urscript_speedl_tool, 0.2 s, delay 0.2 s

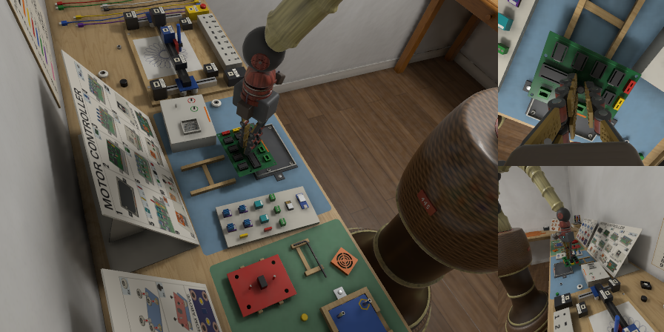R 66 676 557, -1 100 -1, -80 -1 60, 10. Base. Camera 755, 8 81 58, 99 -10 0

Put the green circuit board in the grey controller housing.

speedl(in_tool([-0.069, -0.026, 0.055, 0.00, 0.00, 0.00]), a=5)
rq_move(242)
set_base([0.000, 0.000, 0.00])
